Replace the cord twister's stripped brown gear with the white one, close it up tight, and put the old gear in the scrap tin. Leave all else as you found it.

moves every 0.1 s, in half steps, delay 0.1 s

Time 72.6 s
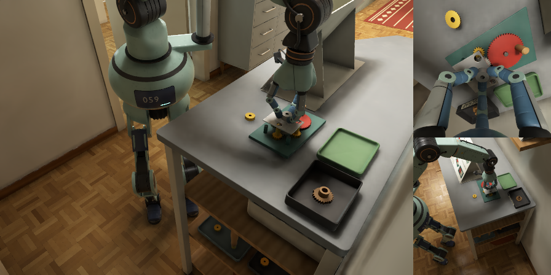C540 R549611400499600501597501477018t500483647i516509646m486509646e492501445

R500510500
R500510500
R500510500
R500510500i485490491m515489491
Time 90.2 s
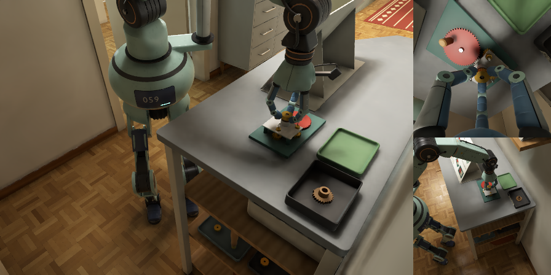C540 R549610400500600500438501422022t500481646i516509646m483510646e491501446

R498500499500620500500
R499498502500620500500
R499498502500622500500
R500500500500610500500
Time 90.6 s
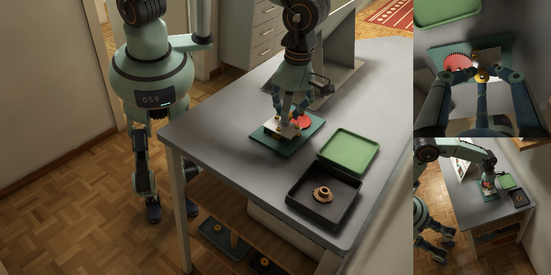C540 R549610400501600500400501500022t500481646i516509646m483509646e491501446

R500498500500570500500
R500498500500526500500
Ri485492492
hold
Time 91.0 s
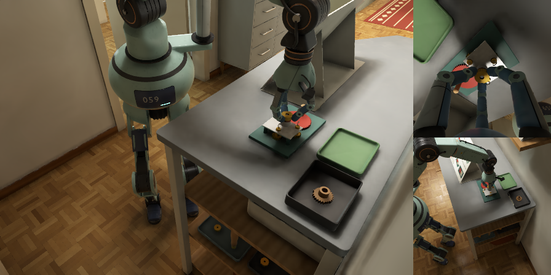C540 R549611400501600499409501542022t500481646i516509646m483509646e491501446

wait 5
Rt500506497i492496496m507495496
R500498500500490500500t500499500i499500500m501500500
R500498500500448500500t500498500i502501500m498501500
R500498500500404500500t500497500i503502500m497502500
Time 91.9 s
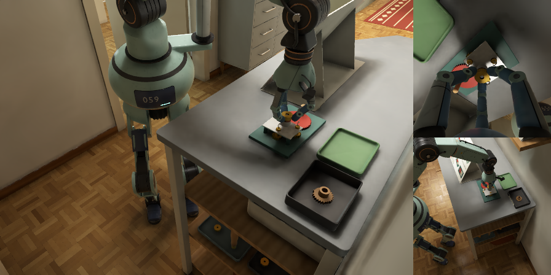C540 R549610400501600499406501534025t500480647i517510646m482510646e491501446

R500498500500384500500
R500500500500382500500t500498500m499501500
R500502500500382500500t500498500i502501500
R499502502498380499500
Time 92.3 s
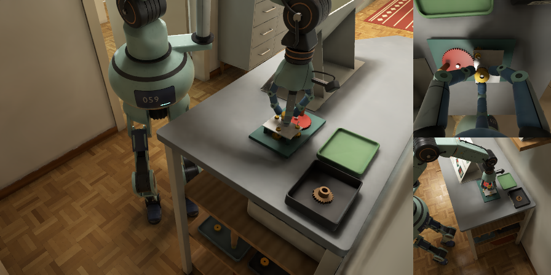C540 R549610400501600500408501461030t500477646i519511646m480512646e491501446

R499500502498378499500
R500500500500380500500m499501500
R501500498500382500500
R500500500500380500500
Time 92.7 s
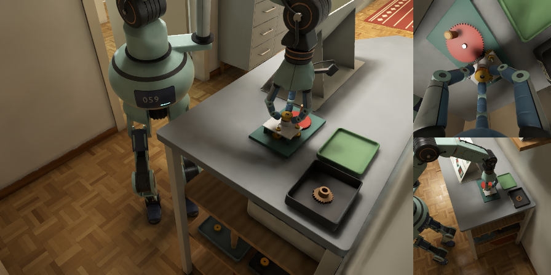C540 R549610400500600500473500404032t500476646i521512646m480512646e491501446

R500500500500380500500
R500500500500380500500
R500500500500380500500
R500500500500378500500
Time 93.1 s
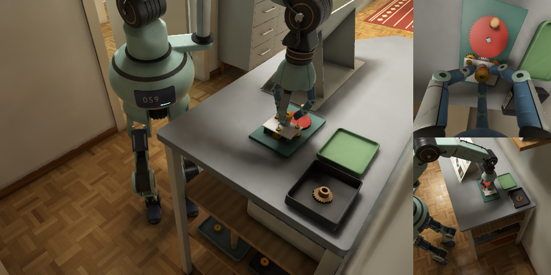C540 R549610400499600501558501418033t500476646i521512646m479512646e491501445

R500500500498378499500
R500500500498380499500
R500500500500382500500
R500500500500382500500
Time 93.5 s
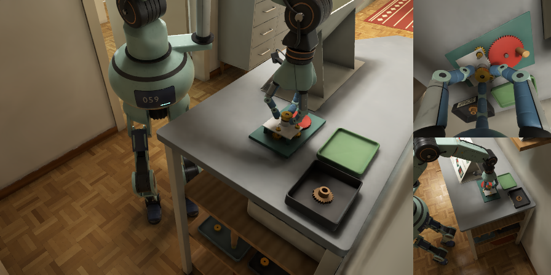C540 R549610400499600500600501496033t500476646i521512646m479512646e491501446

R500500500500380500500
R500500500500382500500
R500500500498380499500
R500500500498382499500
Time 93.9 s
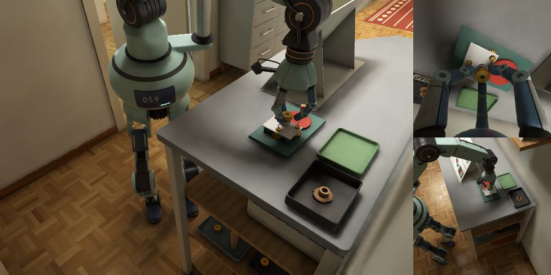C540 R549610400499600500565501576033t500476646i521512646m479512646e491501446

R499500502500382500500
R500500500500380500500
R500500500498380499500
R500500500498390499500
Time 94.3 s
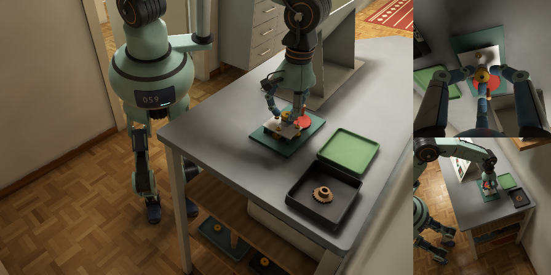C540 R549610400500600500481500598033t500476646i521512646m479512646e491501446

R500500500500430500500
R500500500500476500500
R500500500
hold
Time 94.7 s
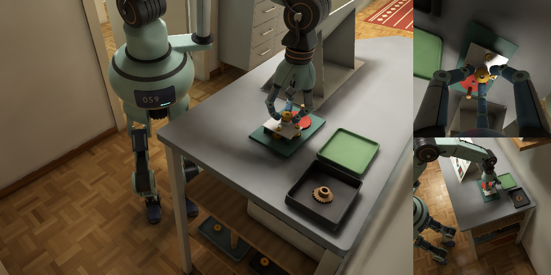C540 R549610400500600499434501575033t500476646i521512646m479512646e491501446

Rt500505500i497498500m503498500
hold
R500500500500502500500t500505500i497498500m503498500
Rt500499500i497498500m503498500
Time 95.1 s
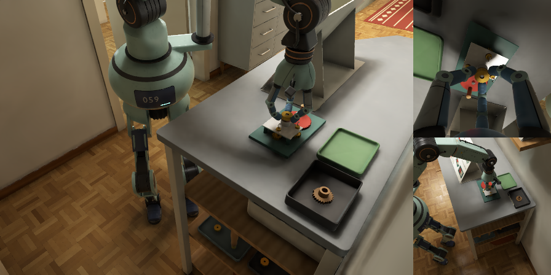C540 R549610400500600499434501575027t500479647i519511646m481511646e491501446

Rt500499500i496498501m503498501
Rt500502499i499500500m501500500
R500500500500508500500t500507498i494497497m506497497
R500500500500550500500t500512495i488493493m512493493
R500500500500594500500t500514494i484491491m516491491
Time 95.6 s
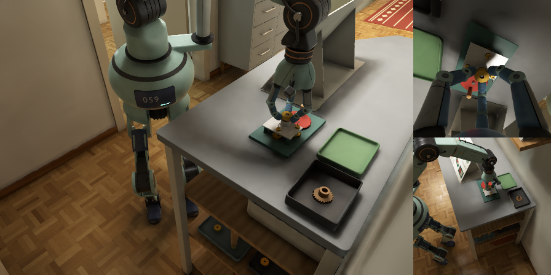C540 R549610400500600499437501577024t500480647i517510647m482510647e491501446

R500500500500614500500m514491492
R500500500502622501500
R500498500502620501500
R500498500500618500500
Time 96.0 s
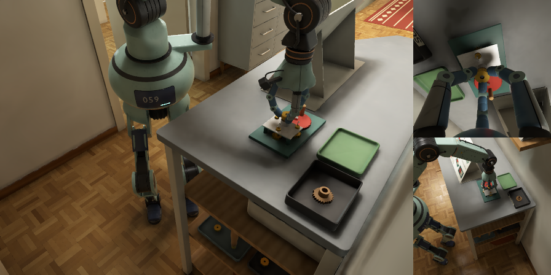C540 R549610400500600499511501599022t500481646i517509646m484510646e491501446

R500500500500620500500
R500500500502620501500
R500498500502620501500
R500498500500620500500
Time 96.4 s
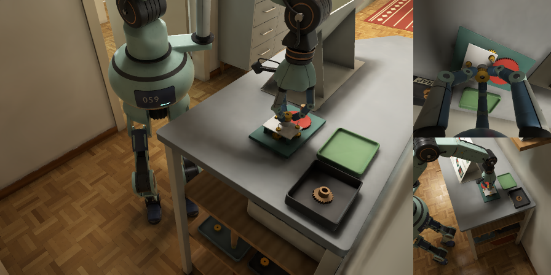C540 R549610400499600500584501554022t500482646i517509646m484511646e491501446

R500500500500620500500i484493492m513490493
R500500500500620500500
R500498500502622501500
R500498500503620499500
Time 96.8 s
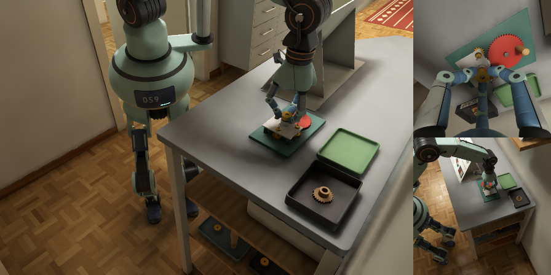C540 R549610400499600500595501468022t500482646i516510646m484510646e492501446

R501500498500620500500
R500500500500620500500
R500498500500622500500
R498500499500620500500
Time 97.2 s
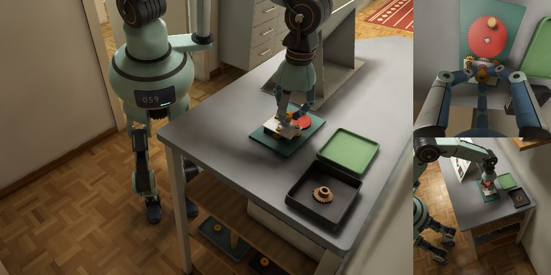C540 R549610400500600501533501406022t500482646i516510646m484510646e491501445

R498500499500620500500
R498498499500620500500
R500500500502618501500
R500500500502618501500
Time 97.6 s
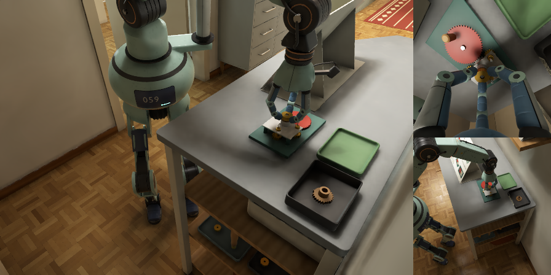C540 R549610400500600500446501416022t500481646i516510646m484510646e491501445

R498498499500620500500
R498500499500620500500
R500500500500618500500t500513494i484494492
R500498500500612500500
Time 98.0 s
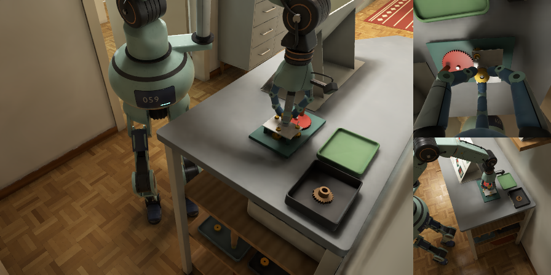C540 R549611400501600500401501489022t500481646i516510646m483510646e491501446

R500498500500568500500
R500500500500526500500
hold
hold
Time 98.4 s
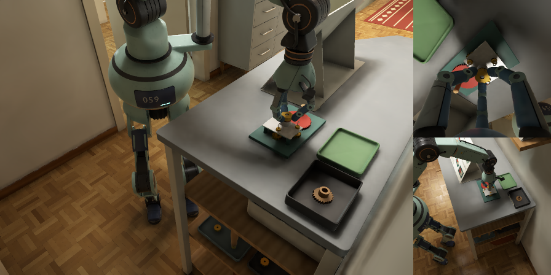C540 R549611400501600499409501542022t500482646i516510646m483510646e491501446

R500498500500498500500t500510496i489495495m511493495
R500498500500490500500t500503498i496498498m504498498
R499498502500448500500t500499500i501500500m499500500
R499498502500404500500t500497500i503501500m498501500
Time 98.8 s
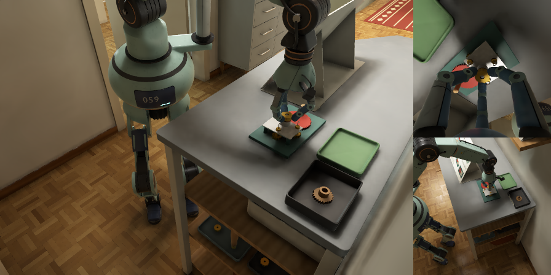C540 R549610400501600500406501534024t500481646i516511646m482510646e491501446

R500498500500384500500t500497500i503502500m497502500
R500500500498382499500
R500500500498380499500t500498500i501501500m499501500
R500500500500380500500i501500500
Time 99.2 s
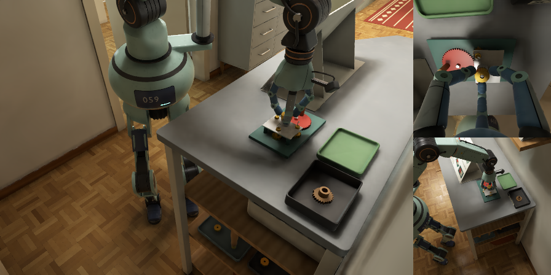C540 R549610400501600500408501462030t500478646i519513646m480511646e491501446

R500500500500380500500t500499500i502499500
R500500500500380500500t500499500m499500500
R500500500500380500500i501500500
R500502500500382500500
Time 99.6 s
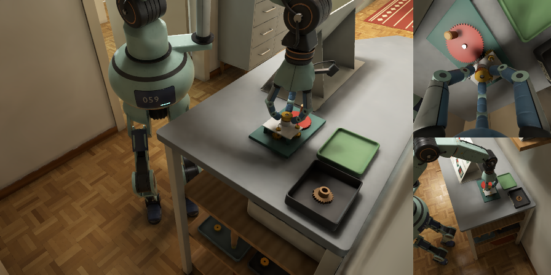C540 R549610400500600501473501404032t500476646i521512646m479512646e491501445

R500502500498382499500
R500500500498382499500
R500498500500378500500
R500500500500380500500
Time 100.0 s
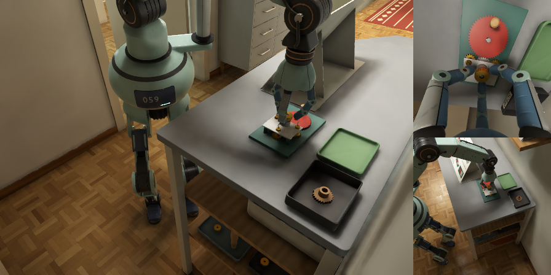C540 R549610400500600500558500419033t500476646i521512646m479512646e491501446

R500500500500380500500
R500500500500382500500
R500500500500382500500
R500500500498380499500
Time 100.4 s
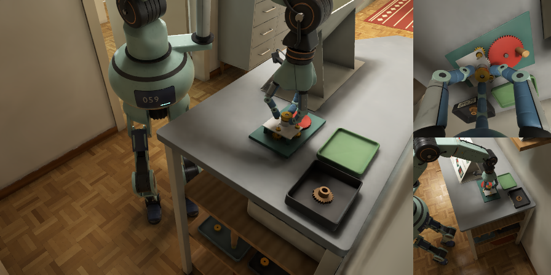C540 R549610400499600500600501495033t500476646i521512646m479512646e491501446

R500500500498378499500
R500500500500380500500
R500500500500382500500
R500500500498382499500
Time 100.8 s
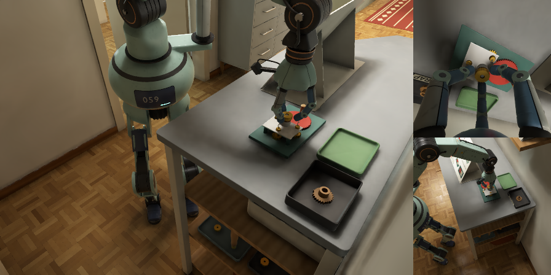C540 R549610400499600500565501576033t500476646i521512646m479512646e491501446

R500500500498378499500
R500500500498378499500
R500500500500382500500
R500500500500390500500
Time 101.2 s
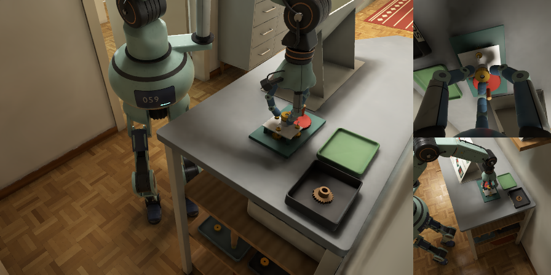C540 R549610400500600499482501598033t500476646i521512646m479512646e491501446

R500500500498430499500
R500500500498474499500
hold
R500500500
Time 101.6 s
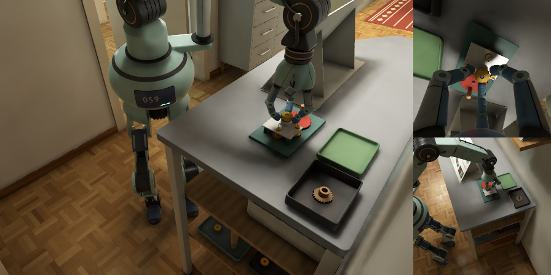C540 R549610400501600499434501575033t500476646i521512646m479512646e491501446

Rt500505500i496498500m504498500
R500500500500502500500
Rt500505500i496497500m504498500
Ri496497500m504498500
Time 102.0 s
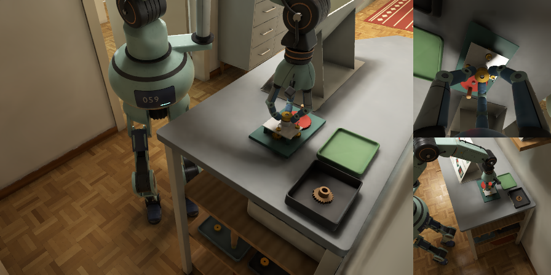C540 R549610400501600499435501576026t500480647i518511647m481510647e491500446

Rt500501500i499499500m501500500
Rt500505498i493496497m507496497
R500502500500508500500t500511495i487493493m513493493
R500502500502550501500t500514494i484491491m516491491
R500500500502596501500t500513494
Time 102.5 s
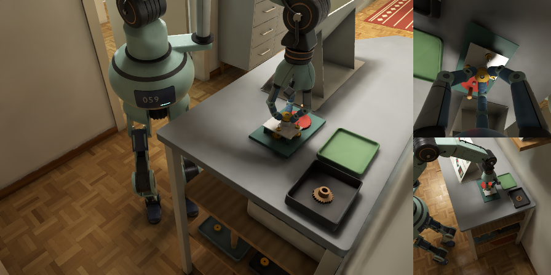C540 R549610400500600499447501585022t500481646i517509646m484510646e491501446

R500500500500616500500
R500500500500620500500
R500500500502620501500m514490492
R500500500502620501500
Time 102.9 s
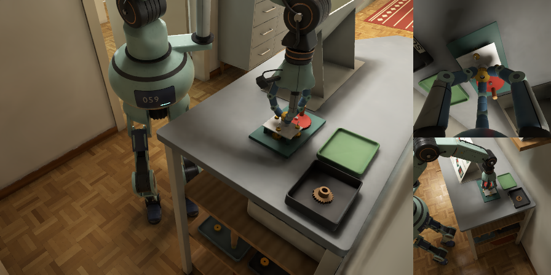C540 R549610400500600499532501595022t500482646i517510646m484510646e491501446

R500500500500620500500
R500500500500618500500
R500500500502620501500
R500500500502620501500
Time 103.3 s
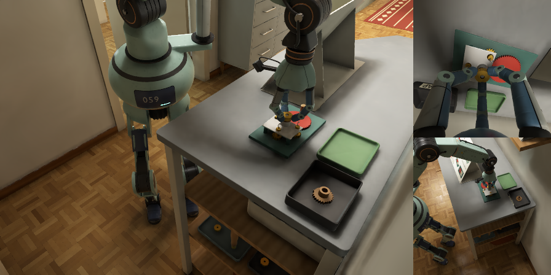C540 R549611400499600500594501533022t500482646i517510646m484510646e492501446

R500500500500620500500
R500500500500620500500
R500500500502618501500
R500500500502620501500
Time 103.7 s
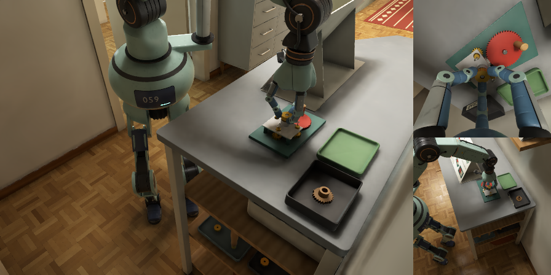C540 R549611400499600501585501447022t500482646i517510646m484510646e492501445

R500500500500620500500
R500500500500620500500
R500500500500620500500
R500500500500618500500
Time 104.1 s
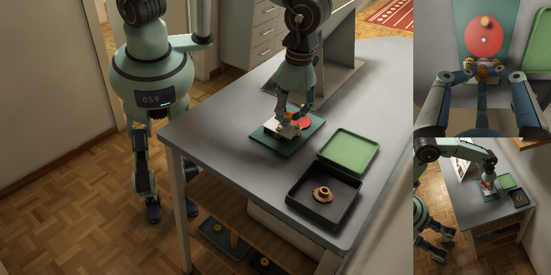C540 R549611400499600501522501402022t500482646i516510646m484510646e492501445

R500500500500618500500
R498500499500620500500
R498500499500620500500
R500500500500620500500
